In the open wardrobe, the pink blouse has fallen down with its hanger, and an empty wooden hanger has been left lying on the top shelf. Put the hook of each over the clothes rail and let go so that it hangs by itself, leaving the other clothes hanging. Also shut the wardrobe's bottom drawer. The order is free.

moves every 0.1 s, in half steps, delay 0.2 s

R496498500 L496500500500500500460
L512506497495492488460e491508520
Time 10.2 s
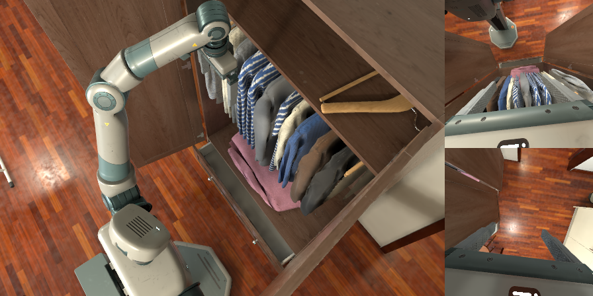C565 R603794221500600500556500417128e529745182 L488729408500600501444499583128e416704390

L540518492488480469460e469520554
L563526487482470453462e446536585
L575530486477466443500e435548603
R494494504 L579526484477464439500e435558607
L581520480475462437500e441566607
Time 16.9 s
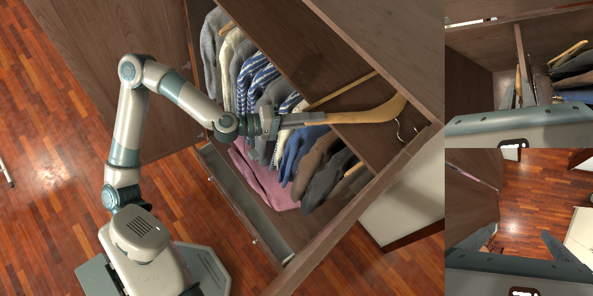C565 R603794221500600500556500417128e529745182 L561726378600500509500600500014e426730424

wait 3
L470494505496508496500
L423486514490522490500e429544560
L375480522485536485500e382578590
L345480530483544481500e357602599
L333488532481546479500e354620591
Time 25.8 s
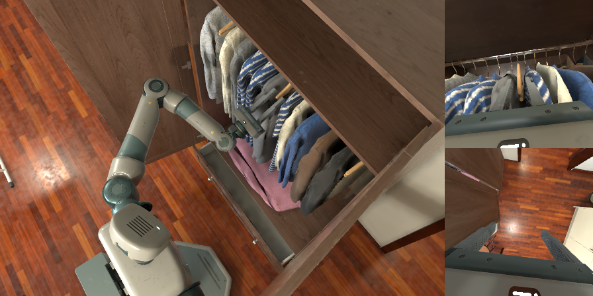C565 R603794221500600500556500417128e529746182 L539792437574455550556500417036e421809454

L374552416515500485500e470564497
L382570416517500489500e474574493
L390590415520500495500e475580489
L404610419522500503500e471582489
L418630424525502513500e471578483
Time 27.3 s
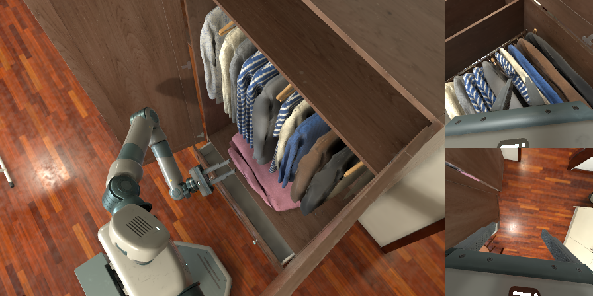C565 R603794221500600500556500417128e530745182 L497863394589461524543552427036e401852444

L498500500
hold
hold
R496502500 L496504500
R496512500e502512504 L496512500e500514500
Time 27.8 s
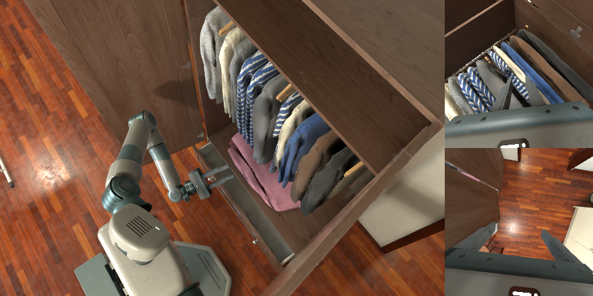C565 R603794221500600500556500417128e530745182 L496866393590463524542555428036e400852444

R496524500e502526504 L496526500e500526500
R496538500e502540504 L498538500e500540502
R496548500e502548504 L498550500e502550500
R496560500e502556500 L498560500e502558498
R496560500e502558500 L498562500e502558498
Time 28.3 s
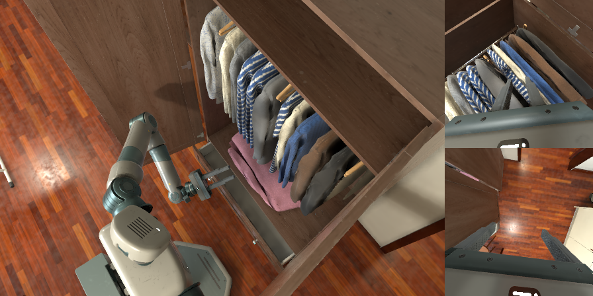C565 R603800221500600500556500417128e530751182 L496872393590463524542555428036e400858444

R496560500e504558500 L496560500e500558498
R496556500e504556502 L496558500e500556500
R496554500e502556502 L496556500e500556500
R496550500e502554504 L498552500e502554502
R496552500e502554504 L498552500e502554502
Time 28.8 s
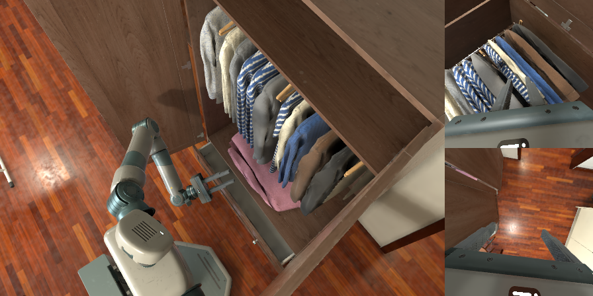C565 R603813221500600500556500417128e530763182 L496885393590463524542555428036e400870443

R496552500e502554504 L498554500e502554500
R496552500e502552504 L498554500e500554500
R496552500e502552504 L498554500e500554500
R496550500e502552504 L498552500e500552500
R496550502e502552504 L496552500e500552500
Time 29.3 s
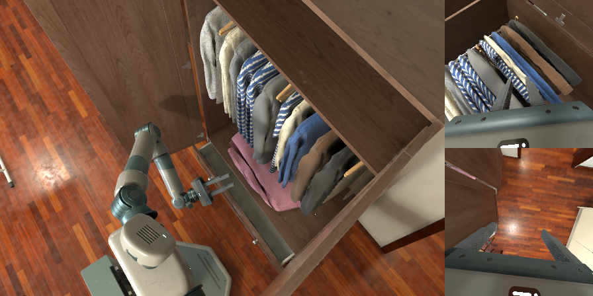C565 R603824221500600500556500417128e530774182 L496896393590463524542555428036e400881443

R498548502e502552504 L496550500e500550502
R498550500e502552504 L496550500e500552502
R498552500e502554504 L498552500e500554500
R496550500e502554504 L498552500e500554500
R496552500e502554502 L498554500e502554500
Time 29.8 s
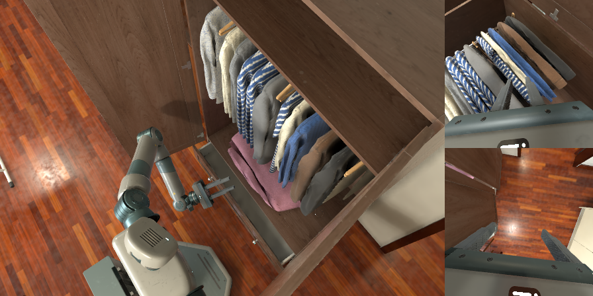C565 R603835221500600500556500417128e530785182 L496907393590463524542555428036e400892443

R496550500e502552502 L498550500e502552502
R496552500e502552502 L498552500e502552500
R496548500e502550504 L498550500e500550502
R496540500e502548506 L498544500e500548502
R496530500e500538508 L498532500e500538504
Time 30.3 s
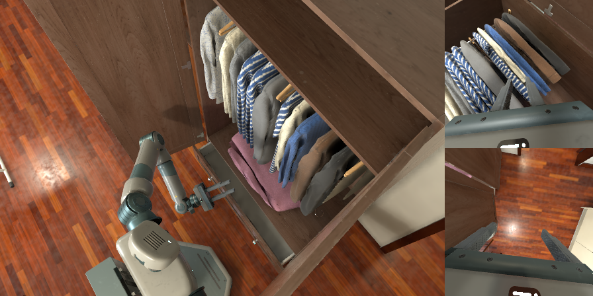C565 R603846221500600500556500417128e530796182 L496918393590463524542555428036e400903443

Re500524508 Le500524504
L496506502
hold
hold
R498500500 L498500500
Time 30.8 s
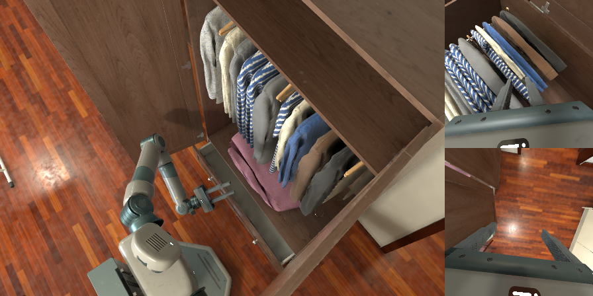C565 R603850221500600500556500417128e529801182 L496922393590463524542555428036e400908444

hold
hold
L498500500
R496504500 L498506500
R496514500e502516502 L498516500e502516500
R496528500e502530502 L498530500e500530500
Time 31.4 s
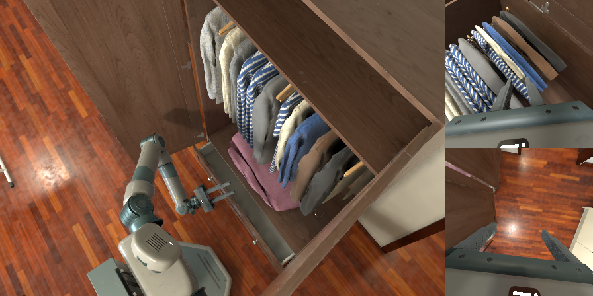C565 R603850221500600500556500417128e530802182 L496923393590463524542555428036e400908444

R496542500e502544504 L498542500e500544500
R498552500e502552502 L498552500e500552500
R496562500e502558500 L496562500e502558498
R496562500e502560498 L496564500e502560498
R496558500e502558500 L498560500e502558498
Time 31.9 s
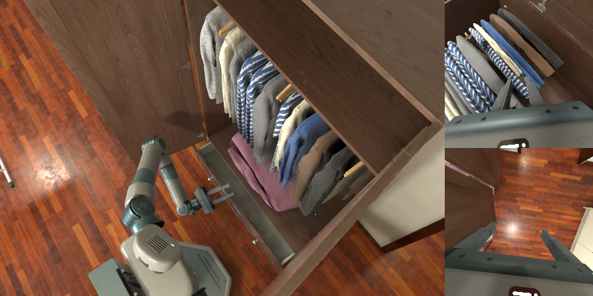C565 R603859221500600500556500417128e530810182 L496932393590463524542555428036e400917443

R498554500e502556502 L498556500e500556500
R498554500e502554504 L498554500e500556500
R498554500e502556502 L498556500e500556500
R496552500e502554502 L498554500e500554500
R496548500e502552502 L498550500e502552500
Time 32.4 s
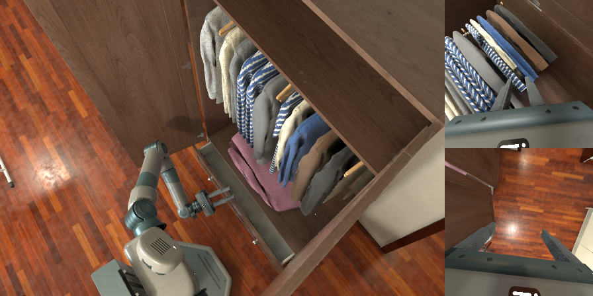C565 R603872221500600500556500417128e530822182 L496944393590463524542555428036e400929443

R496550500e502552502 L498552500e502552500
R496550502e502552504 L498550500e502552500
R498552502e502552504 L498554500e500554500
R498550500e502552504 L498550500e500552500
R498550500e502552502 L498552500e500552500
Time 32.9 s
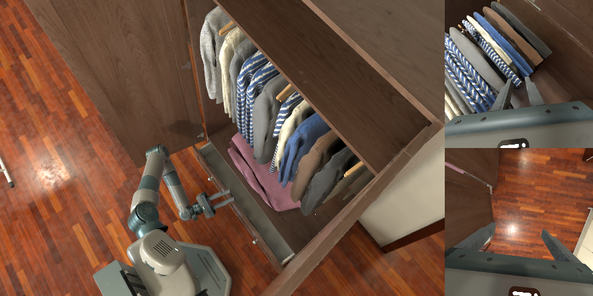C565 R603883221500600500556500417128e530833182 L496955393590463524542555428036e400940443

R496546500e502550502 L498548500e500550500
R496546500e502550502 L498548500e500550500
R496546500e500548504 L498548500e500550500
R498548500e502550504 L498550500e500552502
R498550500e502552504 L498552500e502552502
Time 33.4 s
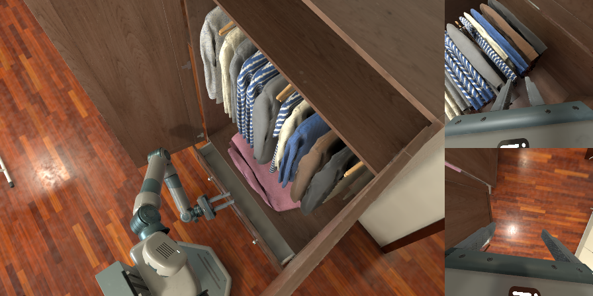C565 R603893221500600500556500417128e530844182 L496965393590463524542555428036e400950443

R498552500e502554502 L498554500e502554500
R496550500e502552502 L498552500e500552500
R496544500e500548504 L498544500e500548502
R496532500e500540508 L498532500e500540504
R498518500 L498520500e500526504
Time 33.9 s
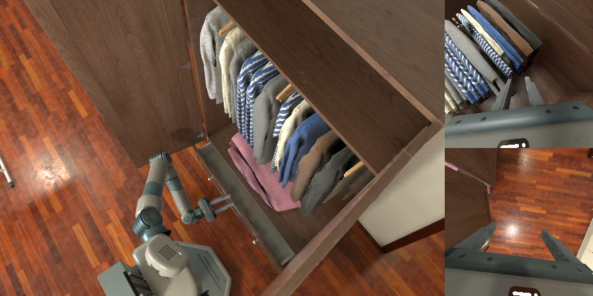C565 R603904221500600500556500417128e530854182 L496976393590463524542555428036e400961443

L498508500
hold
hold
L504554494509500514464
L511610489515500527500e509524488
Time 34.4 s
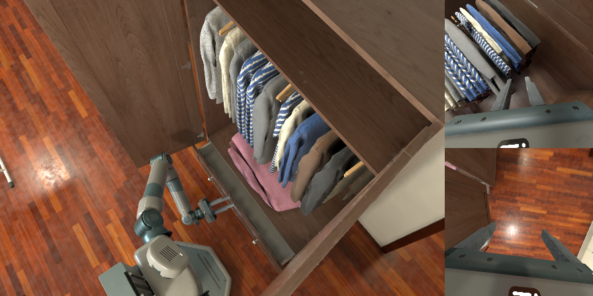C565 R603906221500600500556500417128e530857183 L496979393590463524542555428036e400964444

L515654483522500539500e517532483
L515668483524500543500e525536479
L515670483526500545500e527538477
L515672483526500545500e531540472
L513672483524500545500e533542470
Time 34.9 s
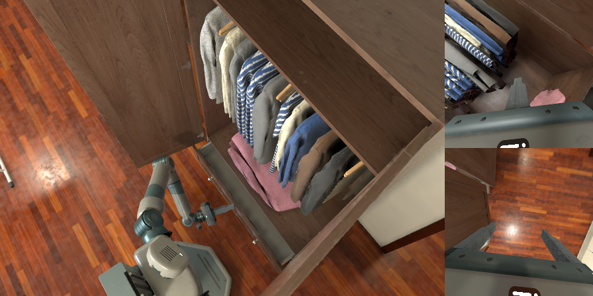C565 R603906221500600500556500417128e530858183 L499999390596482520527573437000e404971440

L513672483524500545500e536544466
L511672483524500545500e540546464
L511672485524500547500e542546460
L511670485524500547500e544546456
L509670486524498547500e548548450
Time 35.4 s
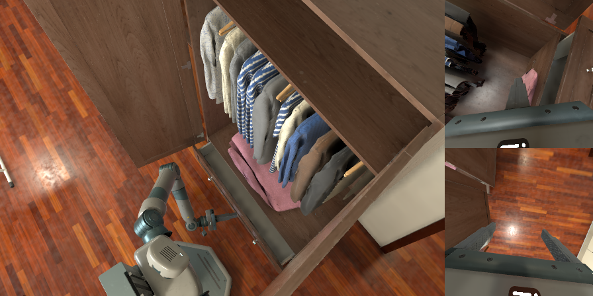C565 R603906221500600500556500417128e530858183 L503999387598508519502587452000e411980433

L509670486524498545500e549550444
L511666487524500545500e551550439
L520646497520500539500e551542445
L531616511516500531500e550530454
L541574522509498520500
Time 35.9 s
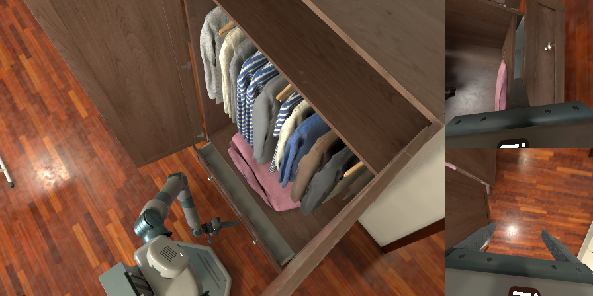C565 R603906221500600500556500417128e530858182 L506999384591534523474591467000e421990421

L550540532
L552514536
L554504535500500502500
L558500539
L570498549
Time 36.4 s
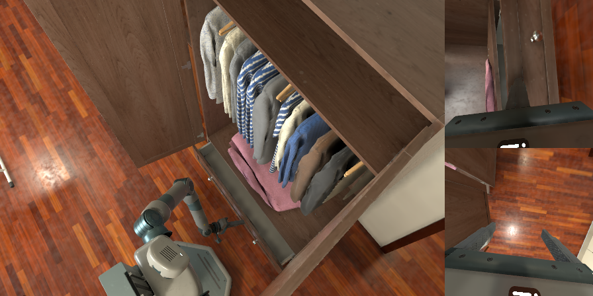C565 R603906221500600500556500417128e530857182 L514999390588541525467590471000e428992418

L585498558
L585498560e548482498
L579498552
L566498545
L554498537
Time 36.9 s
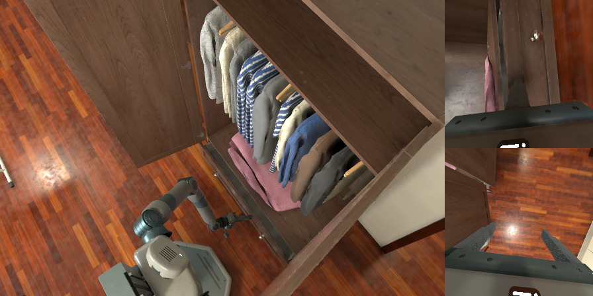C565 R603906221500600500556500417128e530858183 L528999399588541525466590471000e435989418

L546498532
L539498528
L537498526
hold
L500502500500500500510
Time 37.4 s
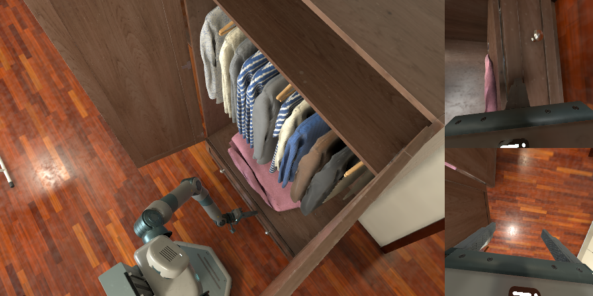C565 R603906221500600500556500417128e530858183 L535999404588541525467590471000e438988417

L500502500500500500505
hold
L504494502
hold
L492490490500502500540
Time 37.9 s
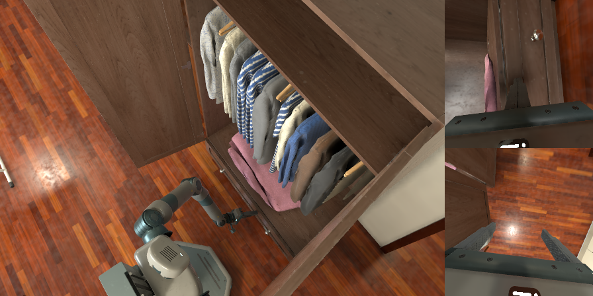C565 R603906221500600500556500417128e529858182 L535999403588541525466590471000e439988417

L469474473502502500540
L462444460508504498540
L480410453516506495531
L502386452522510495500
L524368455528512493500e524450533
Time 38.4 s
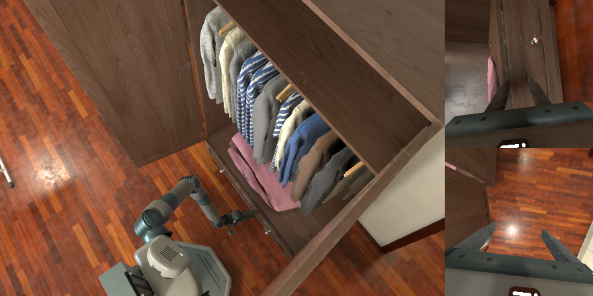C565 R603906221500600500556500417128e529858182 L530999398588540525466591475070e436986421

L532360456530512493500e534446530
L538354456530512493500e539444526
L534374462526510493500e535452520
L521418477
L508462490508504496500
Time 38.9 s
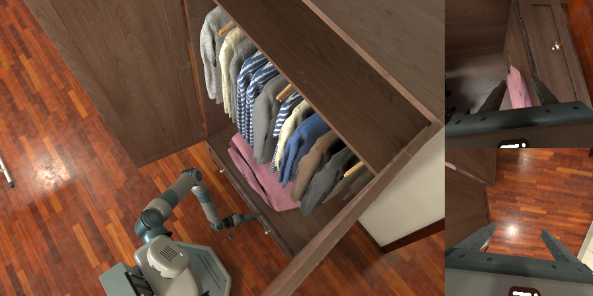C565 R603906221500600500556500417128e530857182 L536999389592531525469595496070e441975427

L502486498504502498500
hold
hold
L541498524498500498500
L583496550496498496500
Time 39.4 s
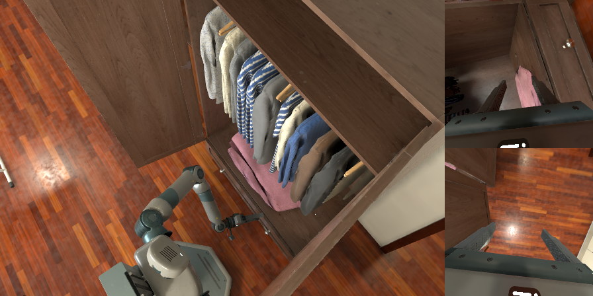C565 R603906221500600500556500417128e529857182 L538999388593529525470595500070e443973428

L616494572496498496500
L626494580496498496500
L628492582496498496500e557476481
L628492580494498498500
L628492580494498498500
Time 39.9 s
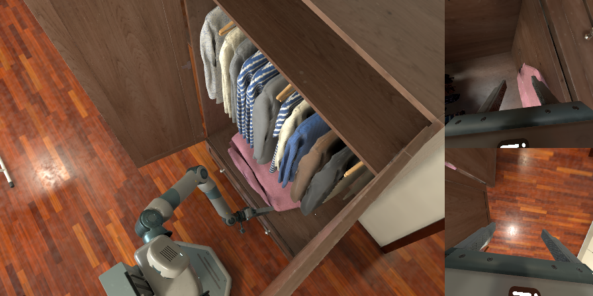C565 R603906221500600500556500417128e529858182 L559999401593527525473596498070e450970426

L626494580494498498500
L620496576496498496500
L610500571496498498500
L583512554
L558524537498498500500
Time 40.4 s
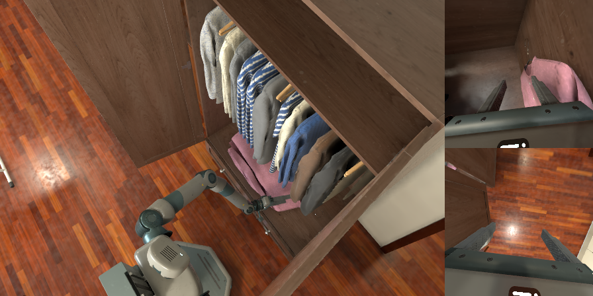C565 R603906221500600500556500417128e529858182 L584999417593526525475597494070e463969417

L531538521
L512544509
L496534498
L479522487
L457508472
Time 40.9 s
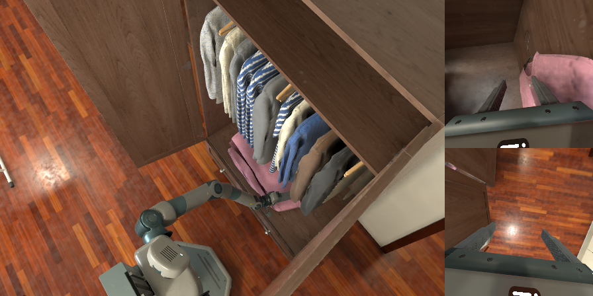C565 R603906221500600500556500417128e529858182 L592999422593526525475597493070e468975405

L434504457e462494546
L417504448e455492554
L413502444e454494550
L411504442e454498544
L411504442e456502538
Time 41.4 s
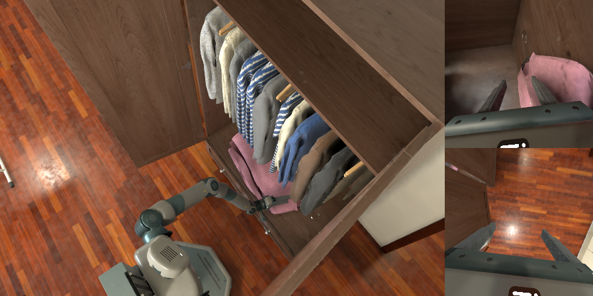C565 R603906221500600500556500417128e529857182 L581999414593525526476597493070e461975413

L411504442
L411502442
L411502442
L413500444
L430482453
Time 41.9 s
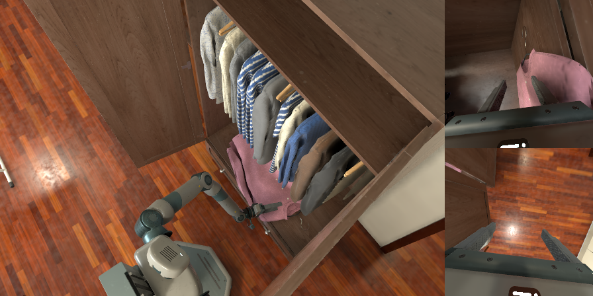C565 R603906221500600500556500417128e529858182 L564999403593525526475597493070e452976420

L444464465
L444460463
L430470455e473496519
L411484440e468512510
L405492439e466520504
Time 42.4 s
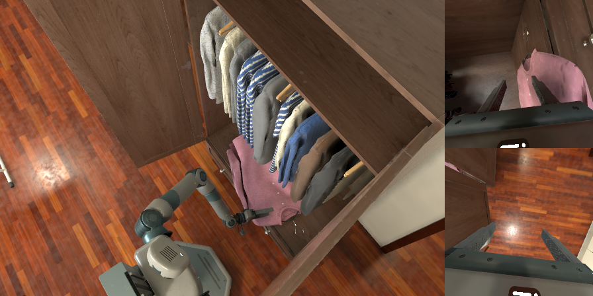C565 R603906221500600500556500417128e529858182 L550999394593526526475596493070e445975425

L428496453
L459498474
hold
hold
hold
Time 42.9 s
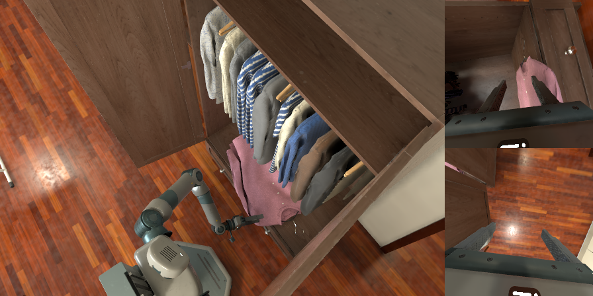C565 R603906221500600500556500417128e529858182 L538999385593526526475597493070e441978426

hold
L518504463506508496500
L539512428512516493500
L547526406513520489500
L544540414513518487500
L531562440511512481500e530560414
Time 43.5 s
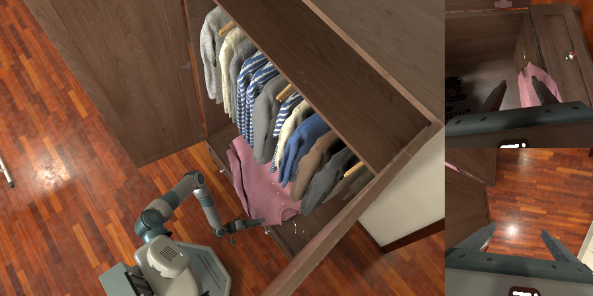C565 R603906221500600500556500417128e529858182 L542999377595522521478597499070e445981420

L516580465509506478500e513570405
L506584490507502478500e503570406
L500578508505500480500
L497554528503500486500
L498534542502500492500
